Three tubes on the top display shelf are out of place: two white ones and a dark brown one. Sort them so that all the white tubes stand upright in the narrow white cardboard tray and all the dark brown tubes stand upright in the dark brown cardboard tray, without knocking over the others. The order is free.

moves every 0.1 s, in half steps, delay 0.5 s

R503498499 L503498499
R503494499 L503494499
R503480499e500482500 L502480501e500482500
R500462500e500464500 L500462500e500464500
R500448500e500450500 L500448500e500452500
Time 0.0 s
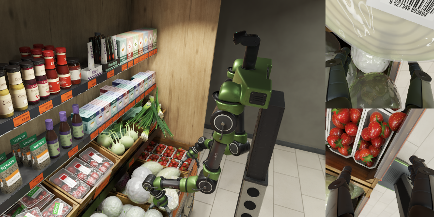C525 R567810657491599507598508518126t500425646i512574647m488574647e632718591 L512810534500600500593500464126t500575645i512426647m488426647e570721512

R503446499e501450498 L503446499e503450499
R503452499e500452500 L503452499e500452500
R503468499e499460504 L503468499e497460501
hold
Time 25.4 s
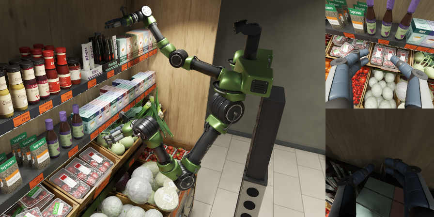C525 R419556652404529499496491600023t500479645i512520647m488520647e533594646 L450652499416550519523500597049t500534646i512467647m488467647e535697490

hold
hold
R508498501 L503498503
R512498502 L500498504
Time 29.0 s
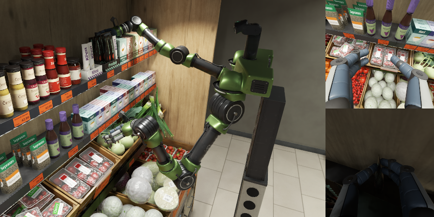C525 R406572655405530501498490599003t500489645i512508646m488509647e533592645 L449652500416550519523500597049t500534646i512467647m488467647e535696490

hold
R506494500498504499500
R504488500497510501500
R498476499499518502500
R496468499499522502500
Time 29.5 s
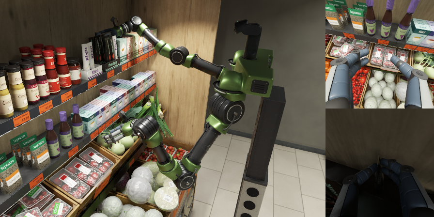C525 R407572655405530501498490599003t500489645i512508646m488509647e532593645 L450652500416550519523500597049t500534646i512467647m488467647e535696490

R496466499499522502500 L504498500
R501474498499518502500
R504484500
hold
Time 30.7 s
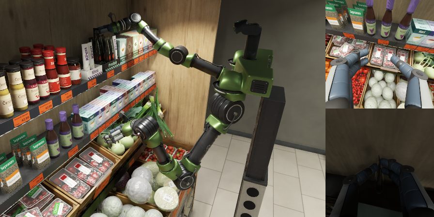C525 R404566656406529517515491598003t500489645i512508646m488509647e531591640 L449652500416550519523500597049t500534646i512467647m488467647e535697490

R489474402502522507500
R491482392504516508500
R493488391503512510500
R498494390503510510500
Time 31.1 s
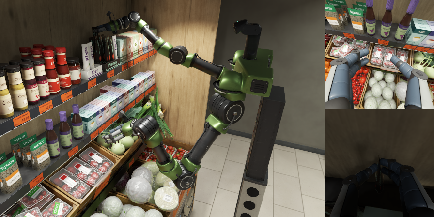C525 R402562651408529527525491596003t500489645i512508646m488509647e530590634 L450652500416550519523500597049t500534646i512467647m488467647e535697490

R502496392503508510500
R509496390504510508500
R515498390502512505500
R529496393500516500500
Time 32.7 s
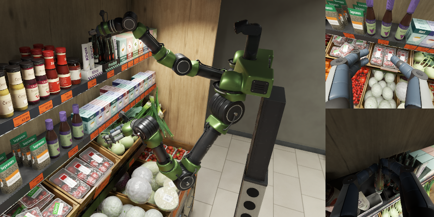C525 R418557595439534572574491567003t500489645i512508647m488509647e531590586 L450652500416550519523500597049t500534646i512467647m488467647e535697490

R514498509502506501500
hold
R508500503
hold
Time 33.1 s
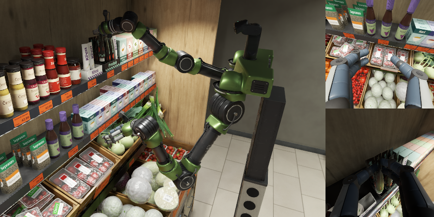C525 R424557600456531584587491549003t500489645i512508646m488509647e533586584 L449652500416550519523500597049t500534646i512467647m488467647e535697490

hold
R509506505500504500500
R508516507500508500500
R508528507500510500500
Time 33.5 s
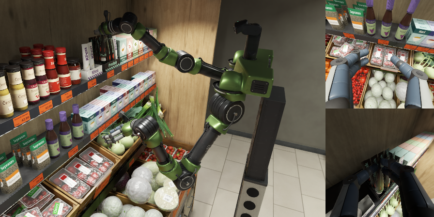C525 R424557600458530585588491547003t500489645i512508646m488509647e533585584 L449652500416550519523500597049t500534646i512467647m488467647e535697490

R507538505500508500500
R507546505500506500500
R508546503
R508538503
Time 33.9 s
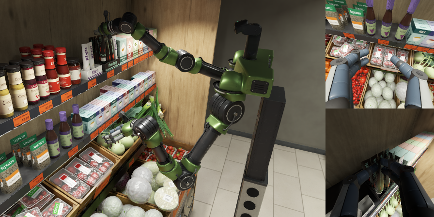C525 R424559601461530587589490544003t500489645i512508646m488509647e534584584 L449652500416550519523500597049t500534646i512467647m488467647e535697490

R509528503
R509522503
R509516503
R508508503t500507497m500492496
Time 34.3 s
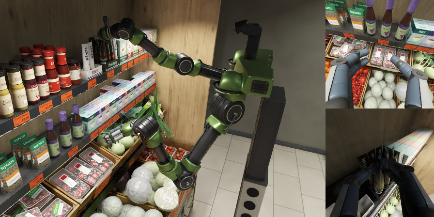C525 R424566601463531588591490541003t500489645i512508646m488509647e531592583 L449652500416550519523500597049t500534646i512467647m488467647e535697490

hold
hold
hold
R505502504t500503499i500497499m500496499
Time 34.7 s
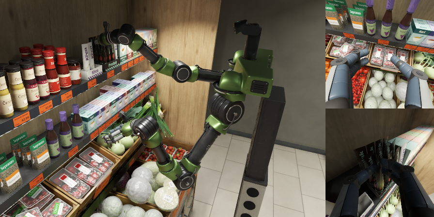C525 R425570601463530588591490541003t500489645i512508646m488509647e530600582 L449652500416550519523500597049t500534646i512467647m488467647e535697490

Rt500500501i500500501m500500501
Rt500499500i500502500m500502500
Rt500497500i500503500m500503500
Rt500496499i500504499m500504499
Rt500494500i500507500m500506500
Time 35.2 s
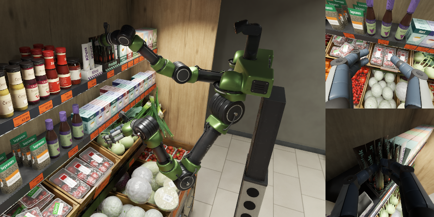C525 R425571601463530588591490541003t500488645i512508646m488509646e530600582 L449652500416550519523500597049t500534646i512467647m488467647e535697490

Ri500506500m500505500
Rt500499500
hold
Rt500501500
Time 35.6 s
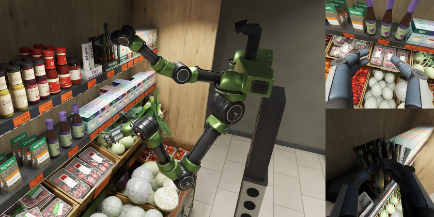C525 R425571601464530588591490541009t500485645i512511647m488512647e530601583 L449652500416550519523500597049t500534646i512467647m488467647e535697490

hold
R506498502
R506494502
R508486503
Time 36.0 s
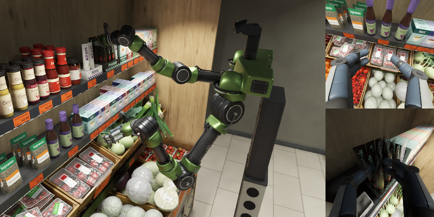C525 R425571601464530588591490541017t500482645i512517647m488517647e530601582 L450652500416550519523500597049t500534646i512467647m488467647e535697490

R508472503
R508454503500498500500
R509442510t500499500i500501500m500501500
R514444520498498499500
R521454540494502500500t500497500i500503500m500502500
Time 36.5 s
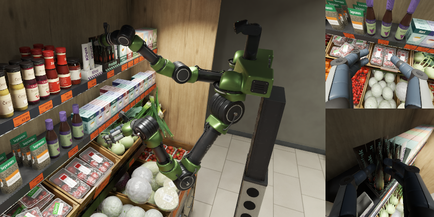C525 R425570601464530588591490541017t500482645i512517647m488517647e530599583 L449652500416550519523500597049t500534646i512467647m488467647e535697490

R528466564488510498500i500502500m500502500
R535478585485516494500
R537488597483520494500
R537496595485520494500
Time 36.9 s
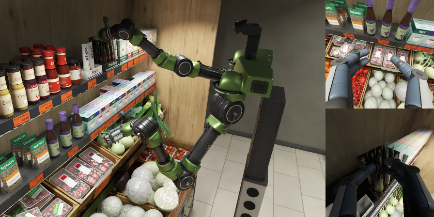C525 R425562602463531588590490542019t500482645i512517647m488517647e532588584 L449652500416550519523500597049t500534646i512467647m488467647e535697490

R533502583487518495500
R526506563489514496500
R520506544492510497500
R514504525
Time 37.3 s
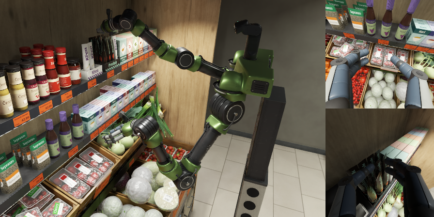C525 R429557615471539588593491535023t500479645i512519647m488519647e533581591 L449652500416550519523500597049t500534646i512467647m488467647e535697490

hold
R509502505
hold
hold
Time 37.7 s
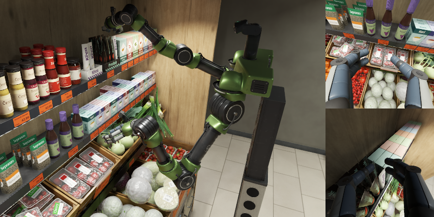C525 R433558628481546587596490527023t500479645i512519647m488519647e533579597 L449652500416550519523500597049t500534646i512467647m488467647e535697490

hold
hold
hold
R507500505
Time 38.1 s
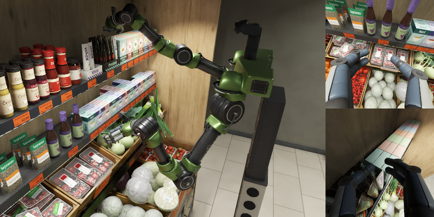C525 R434558629481546587596490526023t500479645i512519647m488519647e532580597 L449652500416550519523500597049t500534646i512467647m488467647e535697490

hold
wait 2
R509508503492498499500t500498500i500502500m500502500
R511518504486498497500t500496500i500504500m500504500
R511530506484500496500
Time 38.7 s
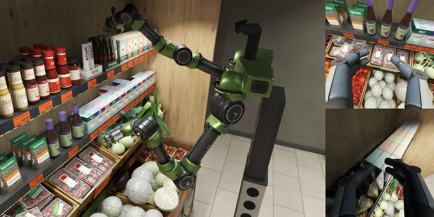C525 R434558629481546587596490526023t500479645i512519647m488519647e532580597 L449652500416550519523500597049t500534646i512467647m488467647e535697490

R509540505484504496500
R507544505488508498500
R508540503494510500500t500504500i500495500m500495500
R508534501
R508524501t500504500i500494500m500494500
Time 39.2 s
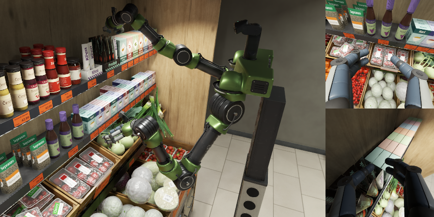C525 R434560629481551584596491527028t500477645i512522647m488522647e531581599 L449652500416550519523500597049t500534646i512467647m488467647e535697490

R508514503t500505500i500494500m500494500
R508506503i500494500m500494500
Rt500504500i500494500m500494500
Rt500505500i500494499m500494499
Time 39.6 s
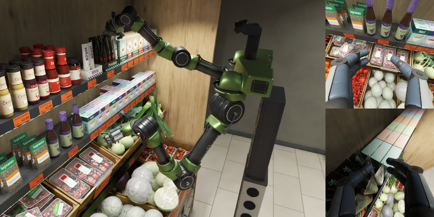C525 R434568630486556581597491523027t500477645i512521647m488521647e529586599 L449652500416550519523500597049t500534646i512467647m488467647e535697490

Rt500499500i500494499m500494499
Rt500499500i500500499m500495500
Ri500501500m500495500
Rm500496500
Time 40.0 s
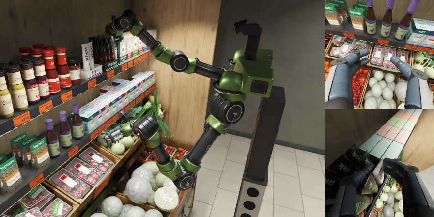C525 R434571629486556582597491523015t500483645i512514647m488514647e528590599 L449652500416550519523500597049t500534646i512467647m488467647e535697490

Rt500503499i500497499m500499499
Rt500505498i500495498m500499498
Rt500504499i500496499m500500499
Rm500498499
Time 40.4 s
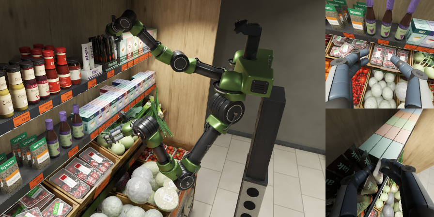C525 R434571630486556582597491523009t500483645i512511646m488508647e528589599 L449652500416550519523500597049t500534646i512467647m488467647e535697490

Ri500498500m500497499
Rt500504499i500497499m500496499
Ri500496499
R506498502t500505498m500496498
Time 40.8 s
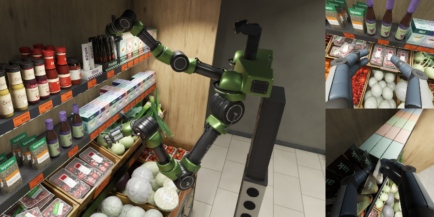C525 R434571629486556582597491523006t500485645i512509646m488507646e528589599 L449652500416550519523500597049t500534646i512467647m488467647e535697490

Rm500495498
Ri500496498
hold
Ri500496498
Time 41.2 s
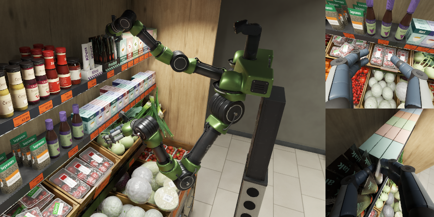C525 R434571629486556582597491523005t500485645i512508646m488507646e528589599 L449652500416550519523500597049t500534646i512467647m488467647e535697490

Rt500505499
hold
R508494503
R508488503500498500500t500506498i500495499m500494498
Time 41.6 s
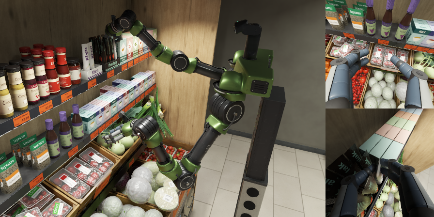C525 R434571629486556582597491523004t500486645i512508646m488507646e529589599 L449652500416550519523500597049t500534646i512467647m488467647e535697490

R508474503500494500500i500495498
R508458503500488500500m500493497
R509446503502486501500
R510440502502484501500t500507497i500494498m500493497
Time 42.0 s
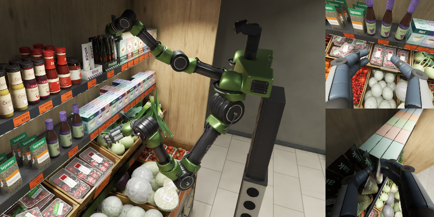C525 R434570629486556582597491523004t500486645i512508646m488507646e529589599 L449652500416550519523500597049t500534646i512467647m488467647e535697490

R510448502500486500500
R510460502500488500500
R508476503
hold
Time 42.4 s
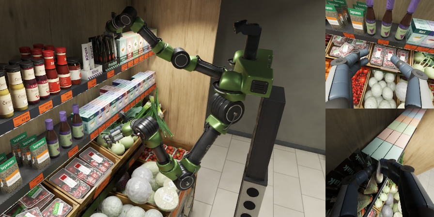C525 R434563630481556581595491529004t500486645i512507646m488506646e530583599 L449652500416550519523500597049t500534646i512467647m488467647e535697490

hold
hold
hold
R510500502
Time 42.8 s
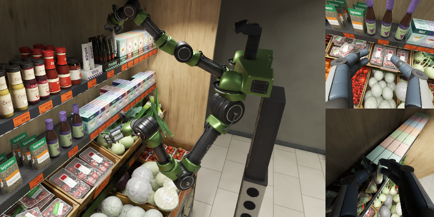C525 R434556630476556580593490535003t500486645i512507646m488506646e533576601 L450652500416550519523500597049t500534646i512467647m488467647e535697490

hold
hold
hold
R517500500498498499500
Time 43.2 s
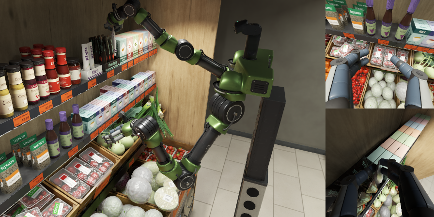C525 R434556630476555580593490535003t500486645i512507646m488506646e534574601 L449652500416550519523500597049t500534646i512467647m488467647e535697490

R530500494498496499500
R549500484497490497500
R564502470497484497500
R562500455497474497500
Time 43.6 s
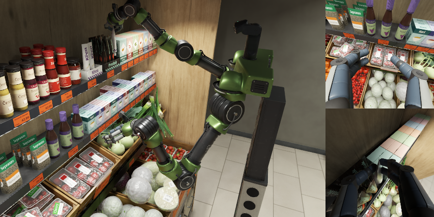C525 R434556629476555580593490535003t500486645i512507646m488506646e534575601 L449652500416550519523500597049t500534646i512467647m488467647e535697490

R549500441498466499500
R528498436500460500500
R511498436500458500500
R498496442500458500500
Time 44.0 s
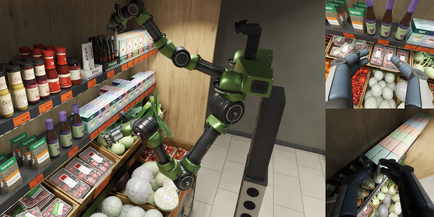C525 R440556626472557577591490541003t500486645i512507646m488506646e529588599 L449652500416550519523500597049t500534646i512467647m488467647e535697490

R492498448500458500500
R486498450500458500500
R486498452498458499500
R483498453498458499500
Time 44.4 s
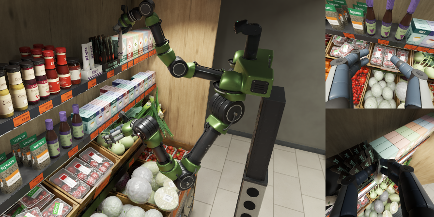C525 R445556613452557566576490564003t500486645i512507646m488506646e527598595 L450652500416550519523500597049t500534646i512467647m488467647e535697490

R481496454498458499500
R474498454500458500500t500506498i500493497
R467498456500456500500
R456498458499456502500
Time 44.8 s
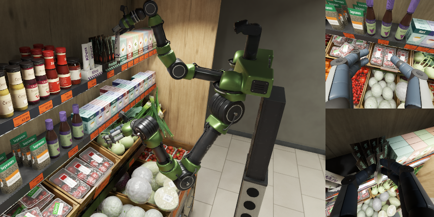C525 R442557604438557554560489580003t500486645i512507646m488506646e527599596 L449652500416550519523500597049t500534646i512467647m488467647e535697490

R443498464499458502500
R433496473499464502500
R431498479498472499500
R445498488498482499500
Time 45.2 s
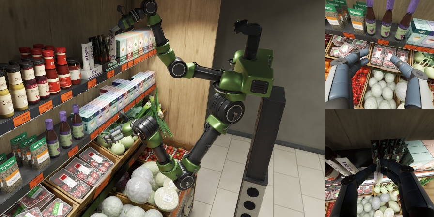C525 R436557595427558536536489592003t500486645i512507646m488506646e527597598 L450652500416550519523500597049t500534646i512467647m488467647e535697490

R466498494499490502500
R488498498
hold
hold
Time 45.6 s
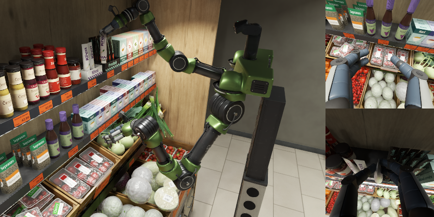C525 R423557589421558518514489598003t500486645i512507646m488506646e529586603 L449652500416550519523500597049t500534646i512467647m488467647e535697490

hold
hold
hold
R508506503498500499500
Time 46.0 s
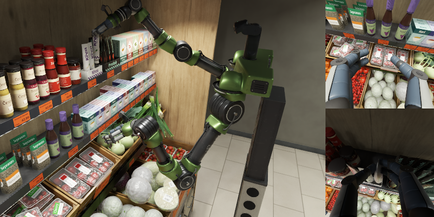C525 R418556587420558514510490599003t500486645i512507646m488506646e533576604 L450652500416550519523500597049t500534646i512467647m488467647e535697490

R506516500498502499500
R506528500496502499500
R506540502497504497500
R505544504
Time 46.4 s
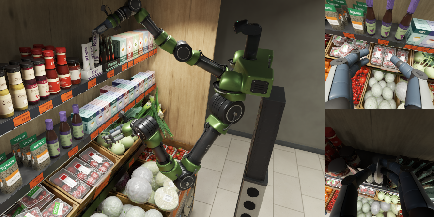C525 R418557588419558514510490599003t500486645i512507646m488506646e533576604 L449652500416550519523500597049t500534646i512467647m488467647e535697490

R505544504
R506538502
R508530503
R508522503
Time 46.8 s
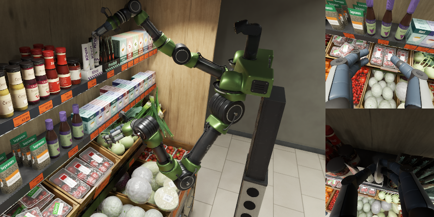C525 R418561587420559514511491599003t500486645i512507646m488506646e530583604 L450652500416550519523500597049t500534646i512467647m488467647e535697490

R508516503
hold
R506502502
hold
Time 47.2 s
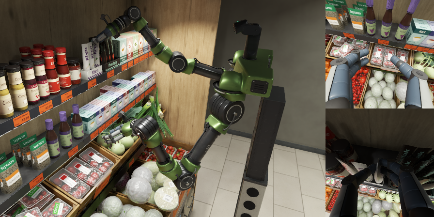C525 R417569588421559515512491599003t500486645i512507646m488506646e527594603 L449652500416550519523500597049t500534646i512467647m488467647e535697490

hold
Rt500503499i500497498m500496498
Rt500499500i500500501m500499500
Rt500498500i500502500m500502500
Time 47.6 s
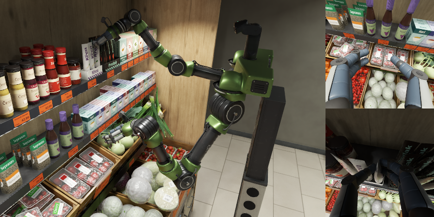C525 R418571588421559515512491599003t500486645i512507646m488506646e526597603 L450652500416550519523500597049t500534646i512467647m488467647e535697490

Rt500497500i500503500m500503500
Rt500497500i500504500m500504500
Ri500503500
Rt500499500i500506500m500506500
Rt500501500i500505500
Rm500504500
hold
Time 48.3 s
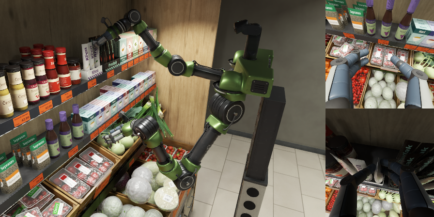C525 R418571588421559515512491599010t500483645i512510646m488509646e526597603 L449652500416550519523500597049t500534646i512467647m488467647e535697490

hold
Rm500501500
R506494500
R508486501
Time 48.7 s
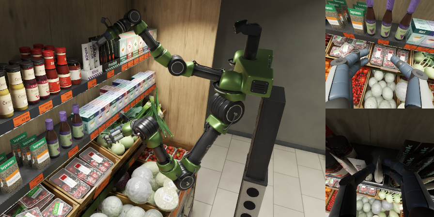C525 R418571588421559515512491599015t500483645i512515646m488515647e526597603 L449652500416550519523500597049t500534646i512467647m488467647e535697490

R516472502
R525454501
R541446498t500496500i500504500m500504500
R560446494
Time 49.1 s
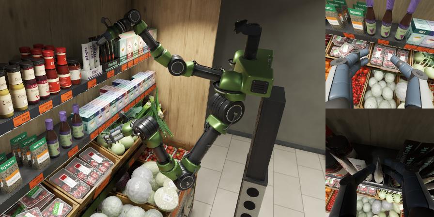C525 R418571588421559515512491599016t500483645i512516646m488516647e526596603 L449652500416550519523500597049t500534646i512467647m488467647e535697490

R581456494t500492500i500509500m500508500
R599470496497500501500t500491500i500509500m500509500
R611484500495500502500i500508500
R614498508492500504500t500490500i500510500m500510500
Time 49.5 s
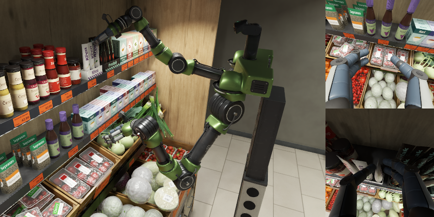C525 R422563587421559515512491599019t500481645i512517646m488517647e527592603 L449652500416550519523500597049t500534646i512467647m488467647e535697490

R608506512490500503500t500494500i500507500m500507500
R594510516490502503500t500492500i500509500m500509500
R572508512493502502500t500494500
R550506510496500500500t500495500i500505500m500506500
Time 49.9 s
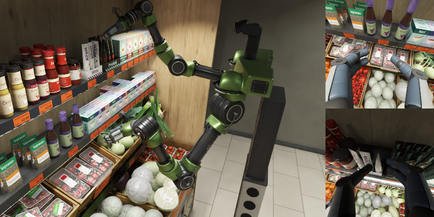C525 R437558586420558514512493599036t500473645i512526646m488526647e526599601 L450652500416550519523500597049t500534646i512467647m488467647e535697490

R530504505496500499500i500503500m500503500
hold
hold
hold
